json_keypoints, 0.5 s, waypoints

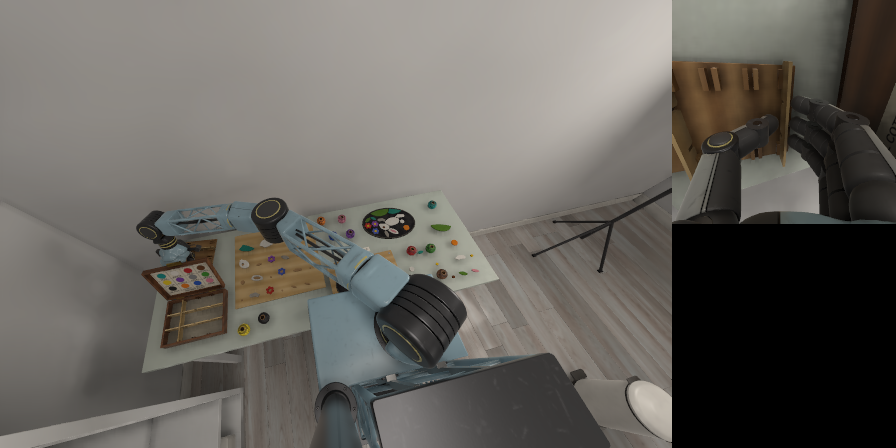R 491 751 37, -28 3 -96, -96 8 28, 14, tips 0 -20 176, 30 17 178, 0 18 178, -30 17 178. Base. Head -12 57. Camera 8 190 988, 53 -11 -84, -20 -98 0
{"arm": {"points": [524.8, 746.8, 152.0, 507.3, 749.1, 32.1, 474.9, 752.0, 41.6], "thumb": [0.0, -19.7, 175.6], "index": [30.3, 17.4, 178.0], "middle": [0.0, 17.6, 178.5], "ring": [-30.3, 16.9, 178.3]}, "base": [0.0, 0.0, 0.000], "head": [-0.204, 0.998]}

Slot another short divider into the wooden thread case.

{"arm": {"points": [524.9, 746.7, 152.5, 501.8, 749.6, 34.3, 481.1, 751.4, 40.4], "thumb": [0.0, -14.6, 175.6], "index": [30.3, 10.7, 178.1], "middle": [0.0, 9.2, 177.6], "ring": [-30.3, 9.0, 177.4]}}
